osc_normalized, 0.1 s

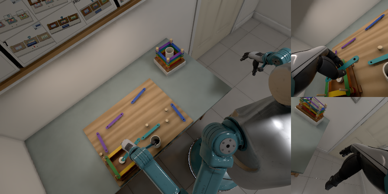R 414 -228 168, 0 0 -100, 100 0 0, 96, tips 15 -12 123, 21 106 124, 4 106 125. L 198 580 145, 2 2 -100, -79 -61 -3, 15, tips 15 -31 124, 21 -60 126, 4 -63 125. Base. Camera -4 452 1070, 45 -4 -89, -31 -94 -12

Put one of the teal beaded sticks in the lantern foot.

[0.000, 0.000, 0.000, 0.000, 0.000, 0.000, -1.00, 0.000, 0.000, 0.000, 0.000, 0.000, 0.000, 0.000, 0.000, 0.000, -0.108, 0.087, 0.027, 0.001, 0.001, -0.093, 0.99, 0.000, 0.000, 0.000, 0.000, 0.000, 0.000, 0.000, 0.000, 0.000, 0.000, 0.000, 0.000]
